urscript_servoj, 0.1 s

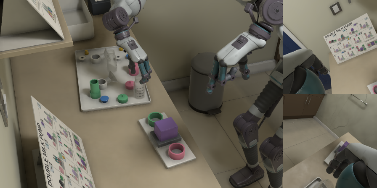R joints 113 59 -92 100 121 -65 -63, 666 -220 120, -1 3 -100, -9 100 3, 60, tips 22 20 153, 34 100 155, 9 100 154. L joints 99 56 -34 120 69 -108 46, 645 295 413, 0 0 -100, -100 0 0, 83, tips 22 14 152, 22 -126 154, 8 -54 93. Torso joints 439. Base. Camera 1371 1058 1213, -38 -67 -64, -87 50 -1
servoj([1.9686, 1.0315, -1.5983, 1.7533, 2.1106, -1.1296, -1.0980]) # right
rq_move(127) # right
set_thumb([0.022, 0.020, 0.153]) # right
set_index([0.034, 0.100, 0.155]) # right
set_middle([0.009, 0.100, 0.154]) # right
servoj([1.7341, 0.9800, -0.5893, 2.0932, 1.1977, -1.8891, 0.8034]) # left
rq_move(77) # left
set_thumb([0.022, 0.014, 0.152]) # left
set_index([0.022, -0.126, 0.154]) # left
set_middle([0.008, -0.054, 0.093]) # left
set_torso([0.439])
set_base([0.000, 0.000, 0.0000])

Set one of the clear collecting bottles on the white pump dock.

servoj([1.9298, 1.0262, -1.6219, 1.7442, 2.0938, -1.0820, -1.1321]) # right
rq_move(117) # right
set_thumb([0.022, 0.016, 0.153]) # right
set_middle([0.009, 0.101, 0.155]) # right
servoj([1.7355, 0.9798, -0.5889, 2.0926, 1.1983, -1.8898, 0.8030]) # left
rq_move(76) # left
set_index([0.022, -0.130, 0.153]) # left
